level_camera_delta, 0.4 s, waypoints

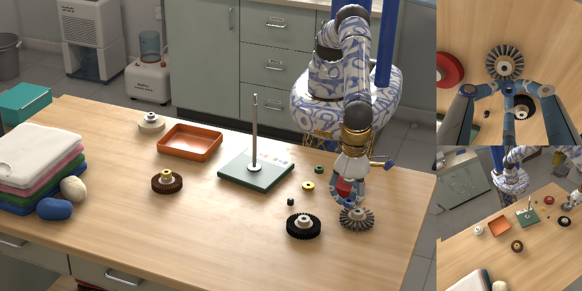R 323 1026 1416, 0 100 0, -60 0 -80, 22, tips 0 -20 146, 16 9 146, -16 9 146. Base. Camera 1105, -1 52 86, 100 2 0

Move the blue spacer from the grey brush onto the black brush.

R404499480500500500486t500507497i489494495m510494495 B500500500
